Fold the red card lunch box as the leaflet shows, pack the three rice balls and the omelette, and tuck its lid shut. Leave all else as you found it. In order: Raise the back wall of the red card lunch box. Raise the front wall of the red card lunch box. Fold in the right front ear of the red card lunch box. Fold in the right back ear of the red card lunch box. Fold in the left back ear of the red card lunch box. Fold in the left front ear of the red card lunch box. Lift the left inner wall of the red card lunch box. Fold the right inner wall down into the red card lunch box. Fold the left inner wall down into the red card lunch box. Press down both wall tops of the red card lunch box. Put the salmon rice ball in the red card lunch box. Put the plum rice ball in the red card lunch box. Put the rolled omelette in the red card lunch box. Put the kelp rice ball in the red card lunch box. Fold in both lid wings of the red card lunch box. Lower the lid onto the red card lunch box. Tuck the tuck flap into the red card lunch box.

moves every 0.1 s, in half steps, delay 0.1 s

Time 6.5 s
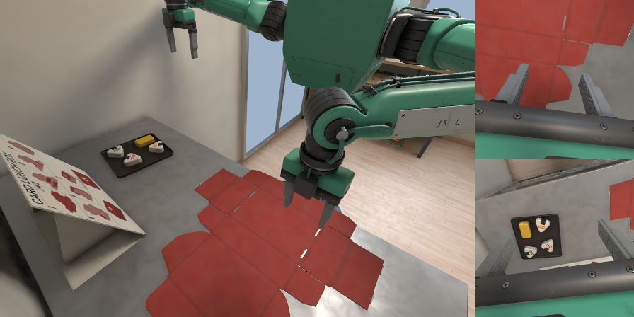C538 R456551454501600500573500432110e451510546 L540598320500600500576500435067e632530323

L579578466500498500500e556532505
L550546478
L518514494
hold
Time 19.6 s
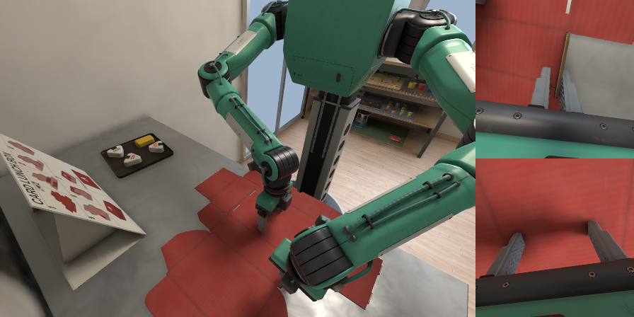C538 R527643353500600500565500576085e484565431 L533639307496594533573525437003e613556328

hold
L498508504503500501500
L499508503515502510500
L502508503527506519500
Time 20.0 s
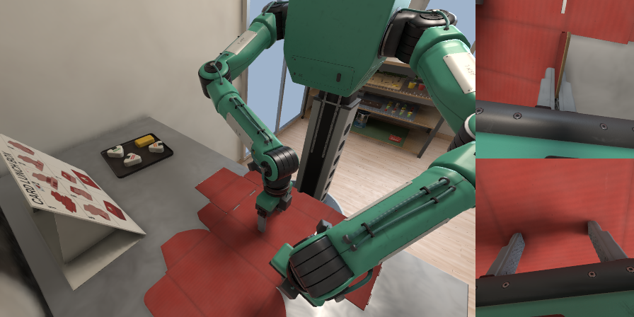C538 R527643353500600500565500576085e485565431 L532639307495594533573526437002e613557328

L502508503535508521500
R502516503 L503508505534508519500
R502494503 L500506507522506510500
R496472509499498498500
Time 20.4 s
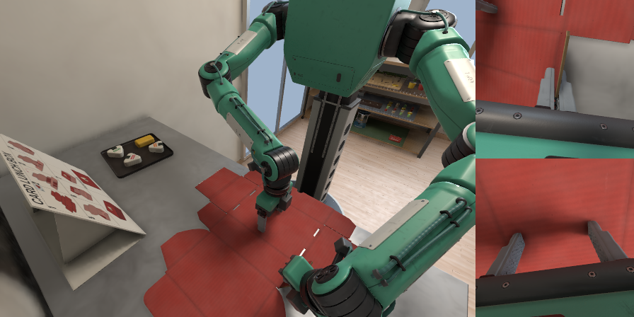C538 R527643353499600500565500576085e484565432 L533639306481584551564550442003e615563329

R467470535496498498500 L498504508502504496500
R437482567495500496500e422486561
R424494581497500495500e414490580 L501506509
R421496580497500495500e422494582
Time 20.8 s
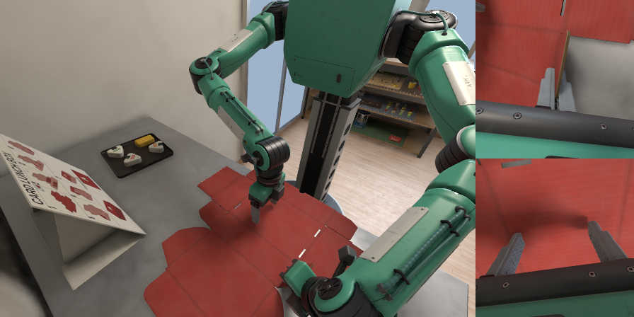C538 R520639360501600498565501576085e474562439 L533639306481581555563553443002e613564330

R422498577497502495500e428496588
R422498577495502496500e433494592
R425498578495500496500e441494594
R427500577497500495500e449494592
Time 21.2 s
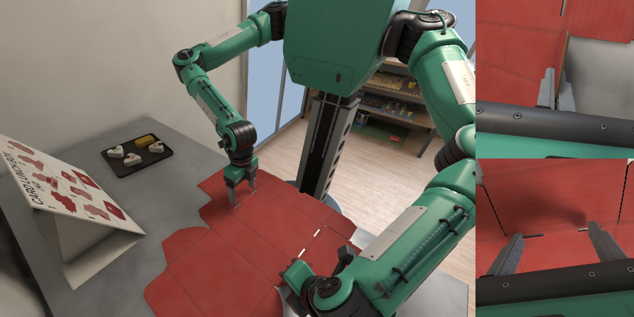C538 R504639376505600495565501576085e458561458 L533639307481581555562553443002e613564330

R434506566 Le485498502
R445512553499500498500
R463518535499500498500
R478522522
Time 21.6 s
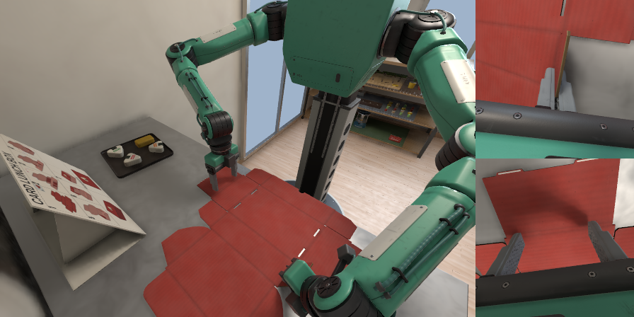C538 R490640390507599493565501576085e450559476 L533639307481581555563553443002e613563330

R492524509
R499522503
R501520502
hold
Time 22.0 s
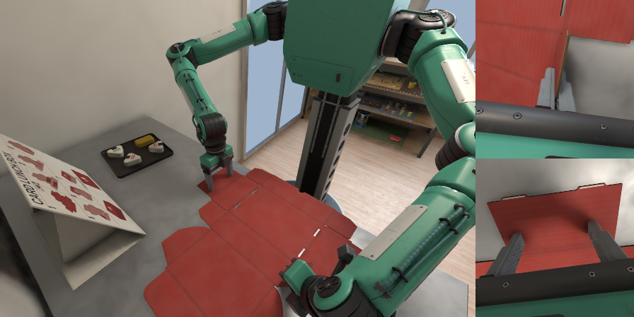C538 R487643393508599493565500576085e449561479 L533639307481581555563553443002e613563330

hold
L504498507490506519500
L503490510480510542500
L505484513474514552500
